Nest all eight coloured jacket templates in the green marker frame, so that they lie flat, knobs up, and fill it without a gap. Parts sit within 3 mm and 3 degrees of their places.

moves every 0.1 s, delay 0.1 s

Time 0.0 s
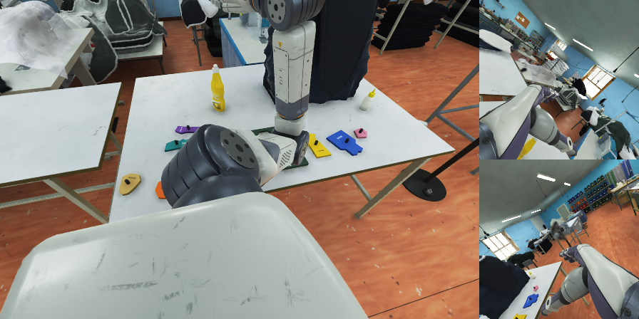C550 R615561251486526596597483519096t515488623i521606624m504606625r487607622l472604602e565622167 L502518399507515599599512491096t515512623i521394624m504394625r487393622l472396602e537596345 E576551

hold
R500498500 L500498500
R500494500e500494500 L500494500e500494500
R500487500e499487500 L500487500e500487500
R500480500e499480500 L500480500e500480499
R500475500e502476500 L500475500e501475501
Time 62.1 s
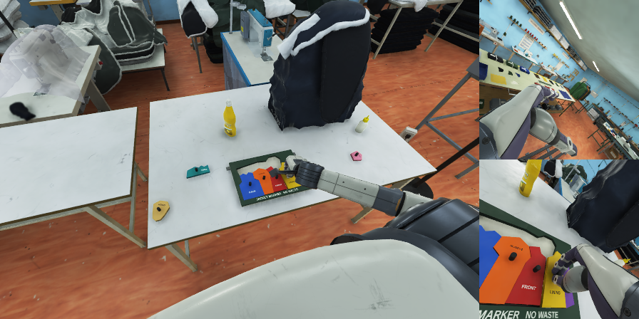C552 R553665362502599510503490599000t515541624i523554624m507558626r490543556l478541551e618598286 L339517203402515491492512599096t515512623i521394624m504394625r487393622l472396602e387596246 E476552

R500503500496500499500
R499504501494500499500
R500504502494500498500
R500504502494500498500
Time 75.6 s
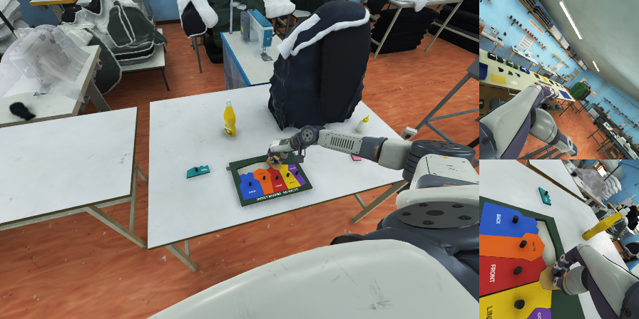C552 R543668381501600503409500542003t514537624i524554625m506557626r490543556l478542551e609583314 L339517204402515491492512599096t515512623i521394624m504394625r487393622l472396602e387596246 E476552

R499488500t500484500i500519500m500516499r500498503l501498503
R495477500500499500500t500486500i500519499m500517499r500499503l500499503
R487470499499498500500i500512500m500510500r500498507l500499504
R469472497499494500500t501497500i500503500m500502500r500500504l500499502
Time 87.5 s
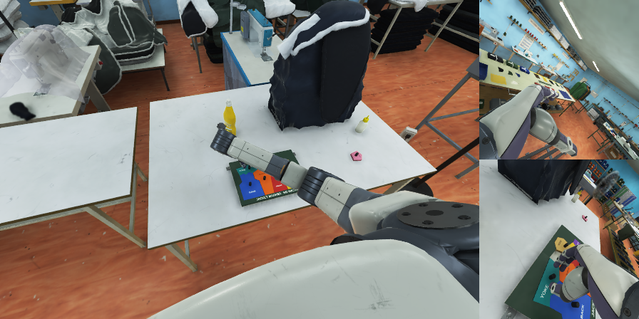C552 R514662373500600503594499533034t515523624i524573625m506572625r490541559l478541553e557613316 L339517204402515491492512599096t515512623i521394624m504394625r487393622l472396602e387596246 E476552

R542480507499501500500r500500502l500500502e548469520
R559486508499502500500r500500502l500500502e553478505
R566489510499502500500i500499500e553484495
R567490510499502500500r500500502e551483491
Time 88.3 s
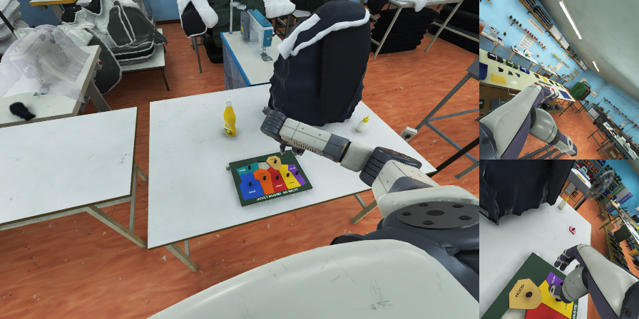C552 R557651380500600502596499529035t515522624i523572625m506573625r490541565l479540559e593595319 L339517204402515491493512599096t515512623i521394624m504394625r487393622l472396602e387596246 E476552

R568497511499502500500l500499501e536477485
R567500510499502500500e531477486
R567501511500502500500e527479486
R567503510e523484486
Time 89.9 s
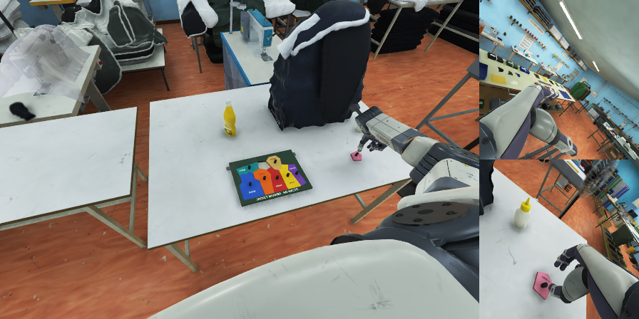C552 R642661394500600500598500522035t515522624i523572625m506573625r490540566l478539560e613583310 L339517203402515491492512599096t515512623i521394624m504394625r487393622l472396602e387596246 E476552

hold
R500500500
hold
R500500500500498500500
R499500501500494500500
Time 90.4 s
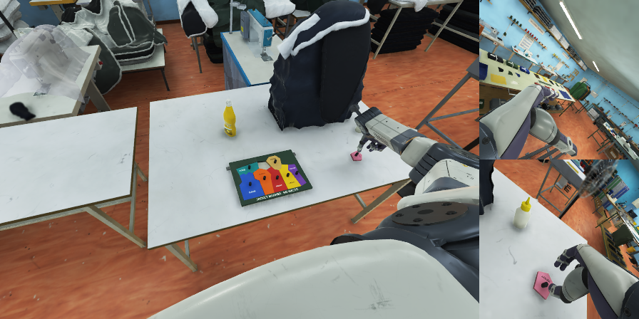C552 R642661394500600500598500522035t515522624i523572625m506573625r490540566l478539560e613583310 L339517203402515491492512599096t515512623i521394624m504394625r487393622l472396602e387596246 E476552

R499500500500487500500
R498500500500480500500
R497500500500472500500
R496499500500467501500
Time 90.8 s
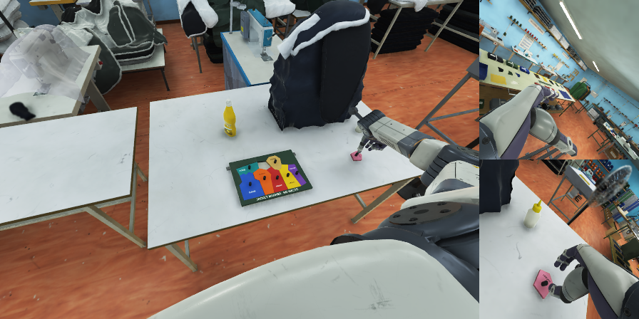C552 R641661394500600500591500542035t515522624i523572625m506573625r490540566l478539560e616581307 L339517204402515491492512599096t515512623i521394624m504394625r487393622l472396602e387596246 E476552

R496499500500463501500e518477487
R496500500500462501500
R496500499500462500500
R495501499500463501500
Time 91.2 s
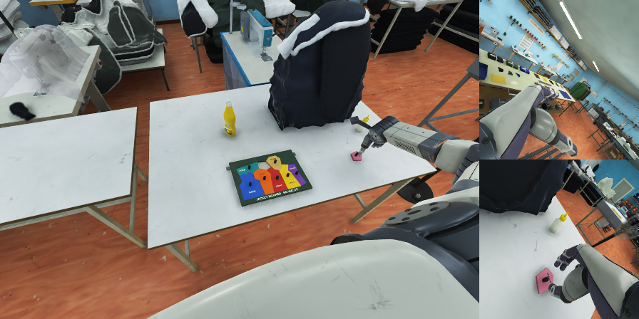C552 R640661394500600499560501580035t515522624i523572625m506573625r490540566l478539560e623573302 L339517203402515491492512599096t515512623i521394624m504394625r487393622l472396602e387596246 E476552

R497500500501468500500
R498499501501472500500
R499499500500475500500
R498500500500476500500
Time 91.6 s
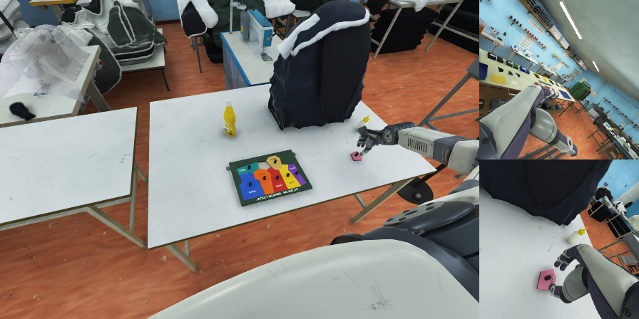C552 R638661394500600500521500598035t515522624i523572625m506573625r490540566l478539560e625570300 L339517204402515491492512599096t515512623i521394624m504394625r487393622l472396602e387596246 E476552

R497500500500477500500
R497500500500481500500
R498500500500486500500
R499501500500492500500
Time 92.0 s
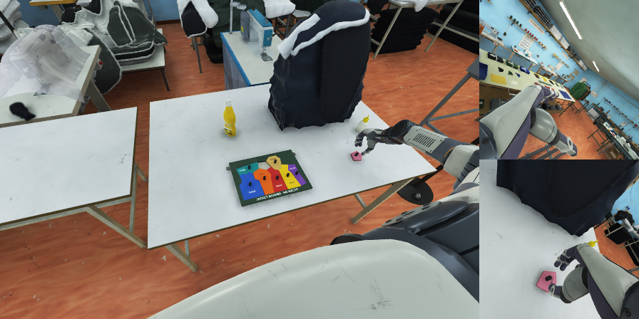C552 R638661394500600500493500600035t515522624i523572625m506573625r490540566l478539560e624575300 L339517204402515491492512599096t515512623i521394624m504394625r487393622l472396602e387596246 E476552

R499500500
hold
hold
R500506500501500500500t500502500i500498500m500498500
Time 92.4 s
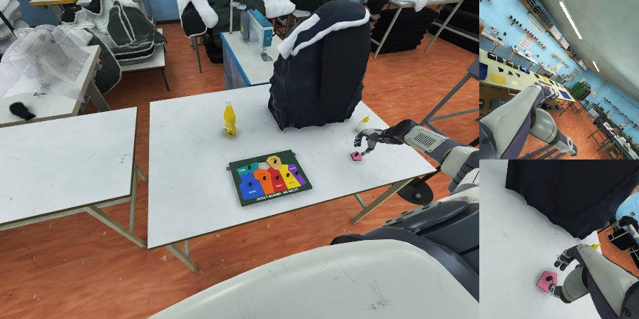C552 R637661394500600500489500599035t515522624i523572625m506573625r490540566l478539560e623577300 L339517203402515491492512599096t515512623i521394624m504394625r487393622l472396602e387596246 E476552

R500512501t500505500i500495500m500496500
R499518500i500495500m500496500
R500519501t500504500i500495500m500496500
R500517500t500504500i500495500m500496500
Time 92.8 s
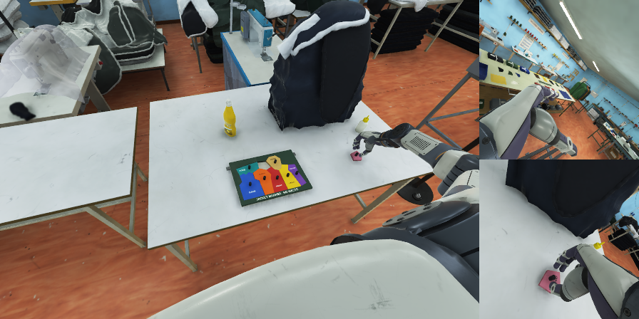C552 R637666394500600500488500599027t515526624i523567625m506569625r490540566l478539560e621580300 L339517203402515491492512599096t515512623i521394624m504394625r487393622l472396602e387596246 E476552

R500511500t500504500i500495500m500496500
R500505500t500504500i500495500m500496500
R500502500t500504500i500495500m500496500
Rt500504500i500495500m500496500
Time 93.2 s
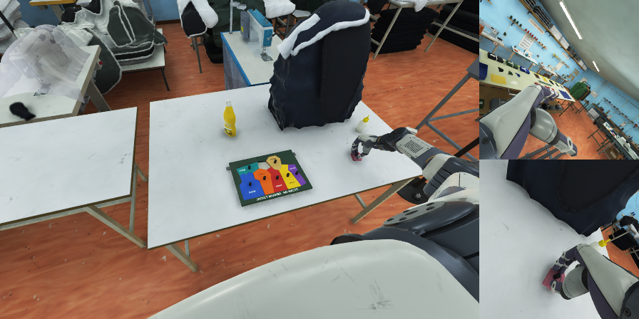C552 R637670394500600500488500599017t515531624i523561626m506564625r490540566l478539560e618585302 L339517203402515491492512599096t515512623i521394624m504394625r487393622l472396602e387596246 E476552

Rt500504500i500494500m500496500
Rt500504500i500494500m500496500
Rt500504500i500494500m500496500
Rt499505500i500495499m500496500
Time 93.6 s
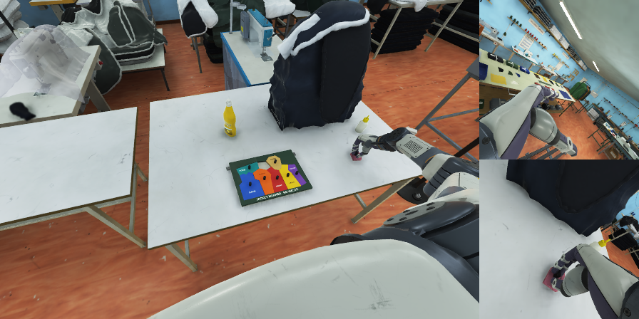C552 R637670394500600500488500599007t516535624i524555626m506559625r490540566l478539560e618585302 L339517203402515491492512599096t515512623i521394624m504394625r487393622l472396602e387596246 E476552

Rt499500500m500495500
Rt500501499m501500500
Rt501507498i499497499m500498499r500500499l501501499
R500500500t501513496i499495499m500497498r500500497l501501497
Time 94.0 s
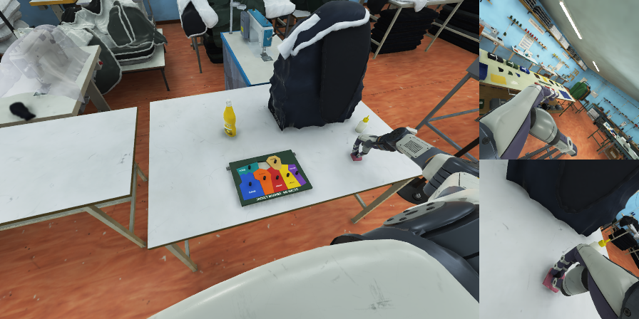C552 R637670394500600500488500599004t515535625i524552625m506556625r490540566l478539560e618585302 L339517204402515491492512599096t515512623i521394624m504394625r487393622l472396602e387596246 E476552

R500499500t502516495i498493498m499494497e502495501
R500496500r500500497l501500497
R500492501i498493497m500492496r500500497l501500498
R500486501l500500498
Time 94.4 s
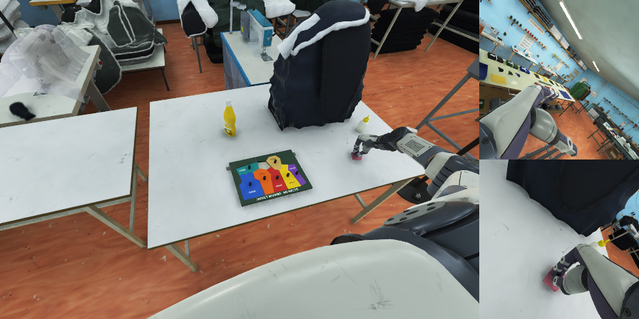C552 R637669394500600500489500599000t516540624i524550625m505557625r490540563l479540556e619583302 L339517203402515491492512599096t515512623i521394624m504394625r487393622l472396602e387596246 E476552

R500480500t501512495r500500497l500500498
R500476499
R500476499i498495498r500501497l500501498
R500481500
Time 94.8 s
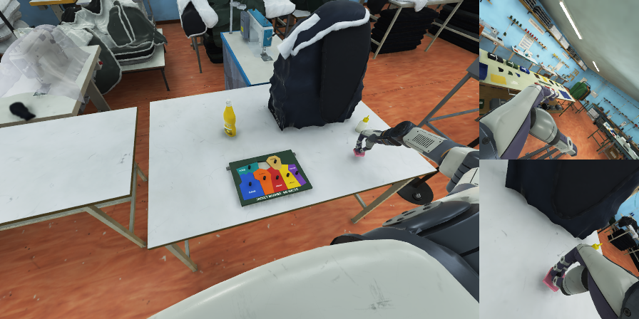C552 R637661394500600500488500599000t516539624i524549625m506557625r490540560l479540554e622577300 L339517203402515491492512599096t515512623i521394624m504394625r487393622l472396602e387596246 E476552

R500488501
R500495501t500513496m499492496r500501498l500501498
hold
R500500500
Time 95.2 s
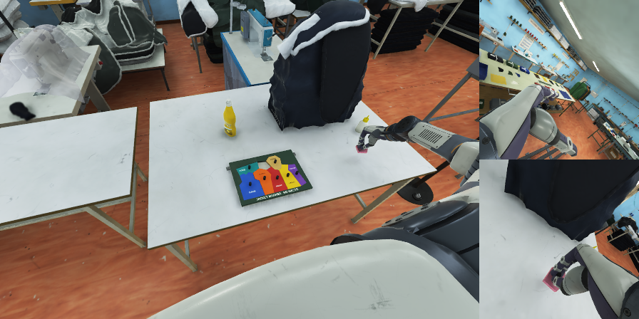C552 R637657394500600500489500599000t516539624i523550625m506557625r490541557l478541552e625572299 L339517203402515491492512599096t515512623i521394624m504394625r487393622l472396602e387596246 E476552

Rr500501499
hold
R497499500500501500500
R491499501500503500500
R483497502500506500500
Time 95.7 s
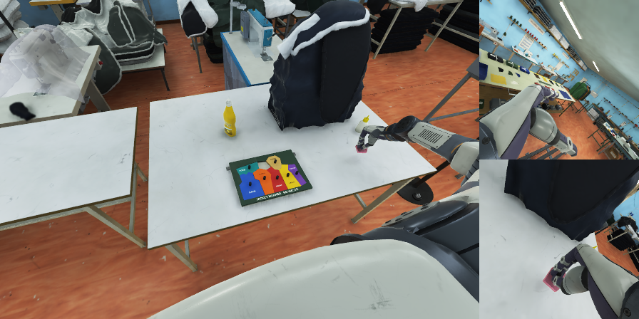C552 R636656394500600500489500599000t516540624i523550625m505557625r490542556l478541551e625572299 L339517203402515491492512599096t515512623i521394624m504394625r487393622l472396602e387596246 E476552

R474496504500510500500t500510496i499496498r499501499
R468495504501512501500t500508497i499497499m500493497
R465496504501513501500
R465496503501513501500t500510497i499496499
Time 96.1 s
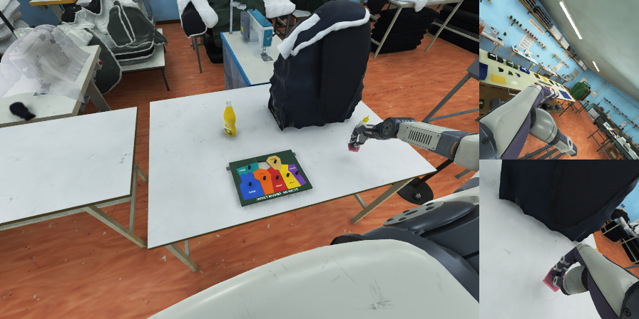C552 R626655395500600501502499600000t515539624i524550625m505557625r490543556l478541551e626566300 L339517203402515491492512599096t515512623i521394624m504394625r487393622l472396602e387596246 E476552

R466495503501513501500t500512496i499495498m500492496e500504498
R466496503501513501500m500491496e498512498
R455496502501518501500t500511496i499496498m500492496e494522500
R442495503502524500500t500509497i499498499m500493497e487532505
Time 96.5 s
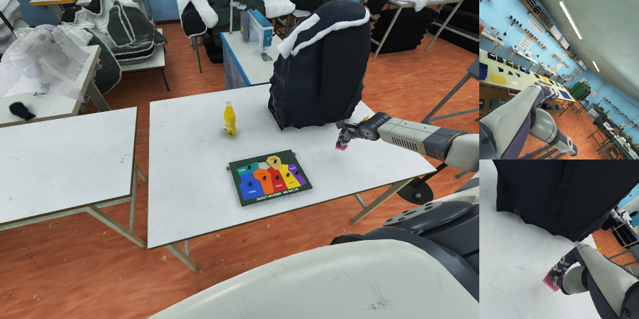C552 R612654397499600502520498598000t516539624i524550625m506556625r489543556l478541551e626567300 L339517204402515491492512599096t515512623i521394624m504394625r487393622l472396602e387596246 E476552

R431495501503528500500e479542510
R429494500504527500500t500510496i499497499m500492496e470546516
R429496496503524500500t500511496i498495499
R430500492502522500500t500512495i498495498m500491495
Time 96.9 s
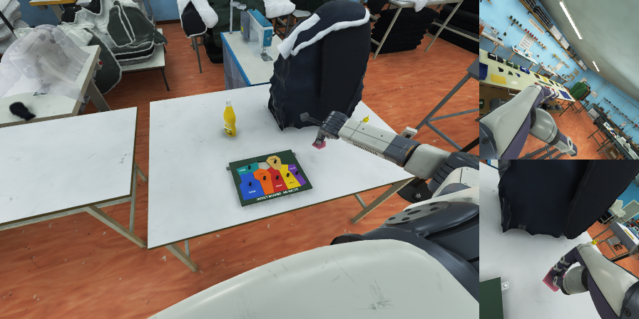C552 R585651397500600507553495585000t516539624i524550625m506557625r489543556l478541551e619582303 L339517203402515491492512599096t515512623i521394624m504394625r487393622l472396602e387596246 E476552

R430503486501522500500t500512496
R431505482501523499500
R431507479502524499500m500491496e439536518
R433509477502524499500e435532515
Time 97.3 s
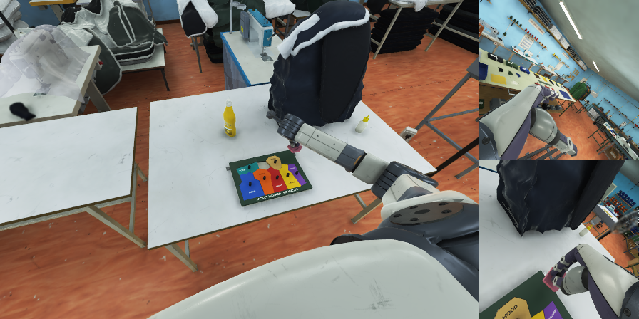C552 R558653391502600509576493564000t516539624i523550625m506557625r489543556l478541551e600599310 L339517204402515491492512599096t515512623i521394624m504394625r487393622l472396602e387596246 E476552

R438509477501523498500e436526512
R445510478501521499500e439521508
R458512484501516499500
R471517489500511499500
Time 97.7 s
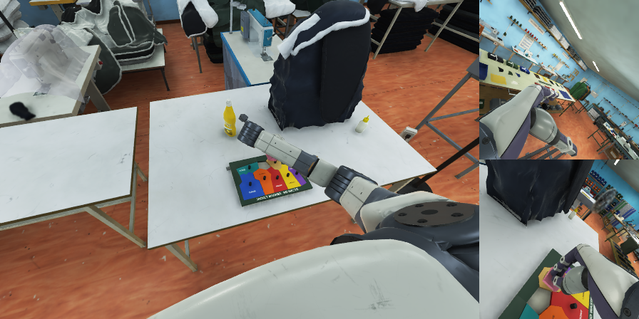C552 R535656382506599510592490538000t516539624i524550625m506557625r489543556l478541551e575610315 L339517203402515491492512599096t515512623i521394624m504394625r487393622l472396602e387596246 E476552

R485517495
R493517497500502500500
R499511499
hold
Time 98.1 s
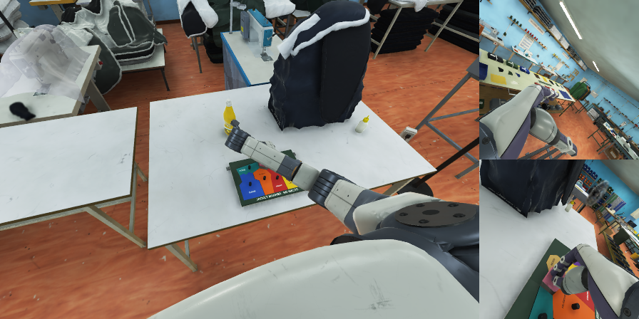C552 R529662380508599510594489531000t516539624i524550625m506557625r489543556l478541551e565613314 L339517203402515491492512599096t515512623i521394624m504394625r487393622l472396602e387596246 E476552

hold
hold
R500501500499499500500i499496499
R499503500499498500500
R499505500499498500500
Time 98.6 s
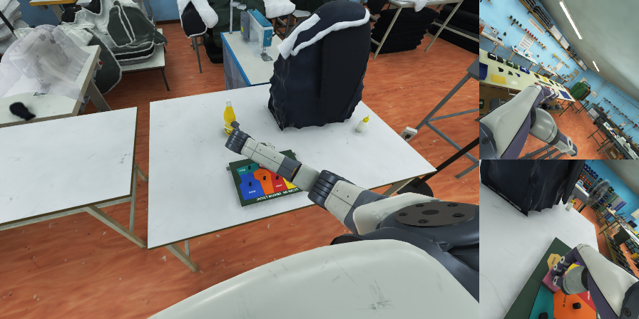C552 R529663380508599509594490532000t516539624i524550625m506557625r489543556l478541551e565614314 L339517204402515491492512599096t515512623i521394624m504394625r487393622l472396602e387596246 E476552

R500506500t499510497i499497499
R501505500t499507497i499499499m499492495
R500504500t499508497
R499502499m499492496
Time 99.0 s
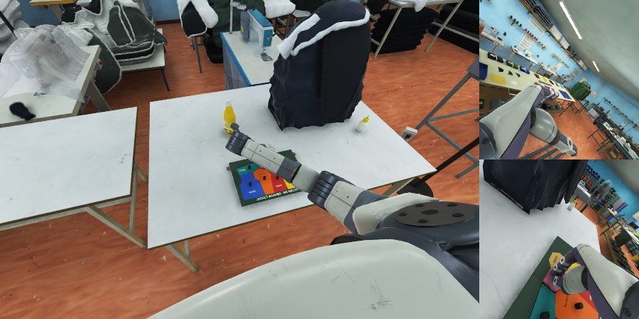C552 R529665380508599509594490534000t515539624i524550625m506557625r489543556l478541551e564614314 L339517204402515491492512599096t515512623i521394624m504394625r487393622l472396602e387596246 E476552

R499501498
R499502498
R499502498
R499502499498500501500
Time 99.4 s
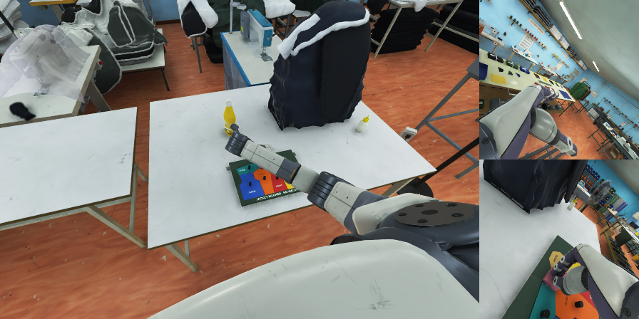C552 R528666380508599509594490534000t515539624i523551625m505557625r489543556l478541551e564614313 L339517204402515491492512599096t515512623i521394624m504394625r487393622l472396602e387596246 E476552

R500503500496500504500t499509497i499497499
R501503502494500505500t499508498
R502503502494500506500t499507498i500497499
R502502502494500505500
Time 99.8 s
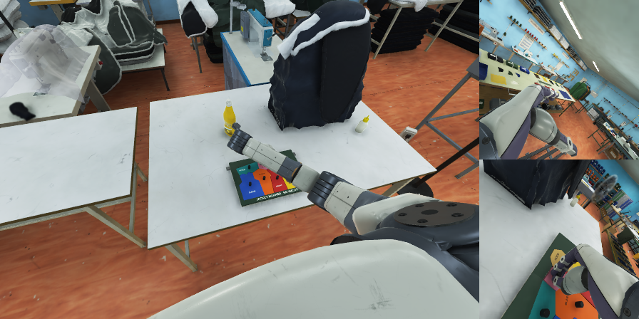C552 R528667380503600504594496534000t515539624i523551625m505557625r489543556l478541551e564614313 L339517204402515491492512599096t515512623i521394624m504394625r487393622l472396602e387596246 E476552

R502502502495500505500
R501502501
R501502501
hold
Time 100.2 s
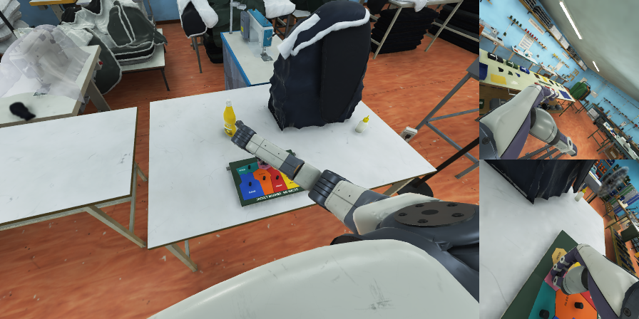C552 R529668380497600498594503534000t515539624i524550625m505556625r489543556l478541551e565614314 L339517204402515491492512599096t515512623i521394624m504394625r487393622l472396602e387596246 E476552

hold
Rt499510497
Rt500511496i499498499m500491495
Rt500513495i499497499
Rt500506498i499499500m500495498
R500500500t500499500i501500500m500500501
R500499500t500497500i500503500m500502500
Rt500496500i501506501m500504500
R500496500t500490500i500514500m500511500r500499502l500499501
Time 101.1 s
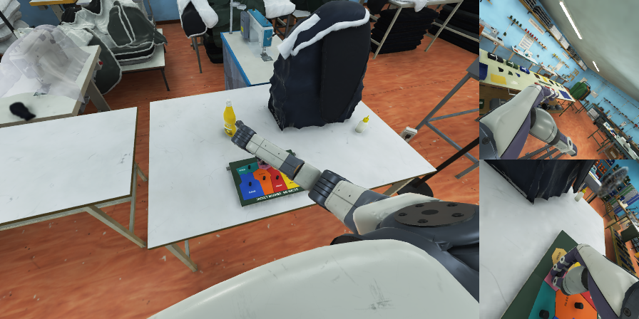C552 R529668380497600498594503534001t515537624i525550625m505557625r489543556l478541551e565614314 L339517204402515491492512599096t515512623i521394624m504394625r487393622l472396602e387596246 E476552

R500492500t500479500i500527499m500521499r500498506l501497503
R501483500t500470500i501540497m501534499r500499504l501498505
R501473500t500473500i499531499m501526500r501498504l501499503e507493507
R508464496503495499500i499516500m501514500r500499505l500500502e522492503
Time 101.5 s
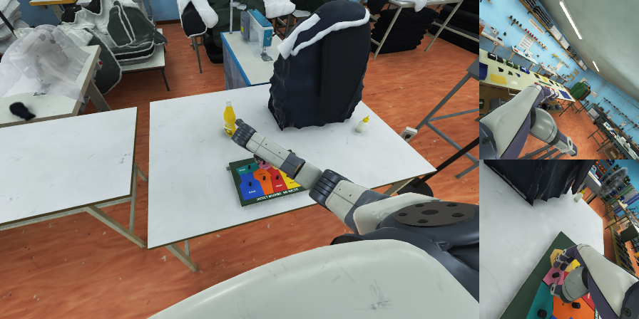C552 R529665380497600498594503534046t515518625i525578625m505580625r490541560l478539554e566613314 L339517204402515491492512599096t515512623i521394624m504394625r487393622l472396602e387596246 E476552

R521459489510488497500i499503501l500500502e545492493
R534459481515481497500r500501503e567489481
R541459477519478498500t500499500r500500502l501500502e579481474
R539464478518478499500r500500501l501500502e576473472
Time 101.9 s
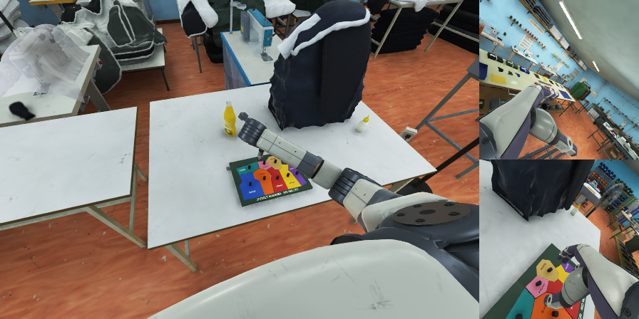C552 R536649377500600510588496547078t515501624i524594625m506594625r490540565l478539557e582610312 L339517204402515491492512599096t515512623i521394624m504394625r487393622l472396602e387596246 E476552

R532471481515481500500r500500501e566468474
R523478487511486500500l500500502e549469481
R515486491507491501500l500500501
R508492496504495501500
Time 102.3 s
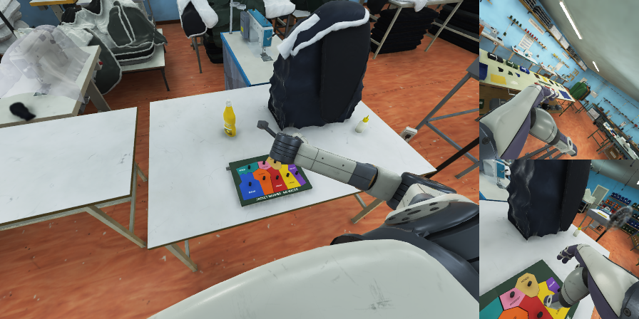C552 R549637370495595530573483566078t515500624i524594625m506594625r490540566l479539559e608598303 L339517204402515491492512599096t515512623i521394624m504394625r487393622l472396602e387596246 E476552

R504497498
hold
hold
hold
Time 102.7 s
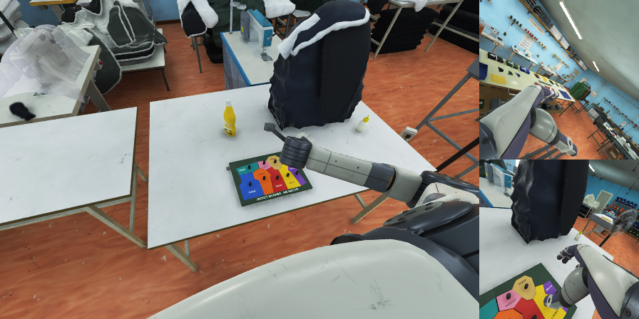C552 R551635369493594533570481569078t515500624i524594625m506594625r490540566l479539559e613594300 L339517203402515491492512599096t515512623i521394624m504394625r487393622l472396602e387596246 E476552

hold
hold
hold
hold
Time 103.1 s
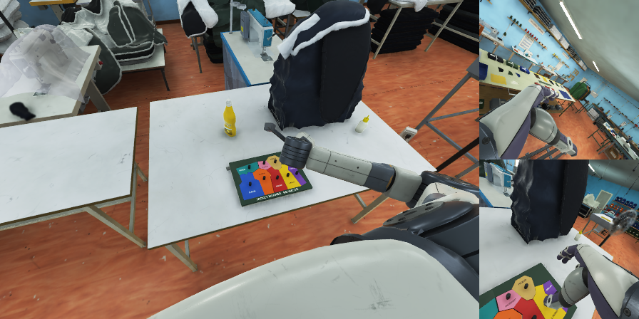C552 R551635369493594533570481569078t515500624i524594625m506594625r490540566l479539559e613594301 L339517203402515491492512599096t515512623i521394624m504394625r487393622l472396602e387596246 E476552

hold
hold
hold
hold
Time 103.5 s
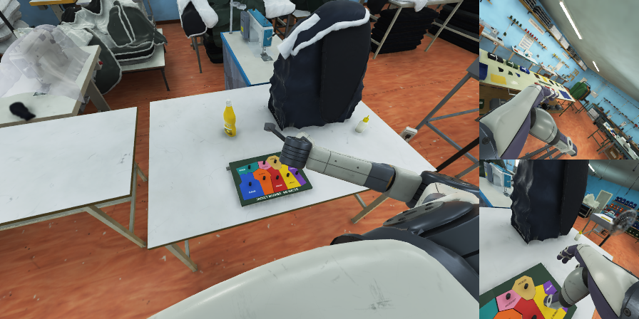C552 R551635369493594533570481569078t515500624i524594625m506594625r490540566l479539559e613594300 L339517203402515491492512599096t515512623i521394624m504394625r487393622l472396602e387596246 E476552

done
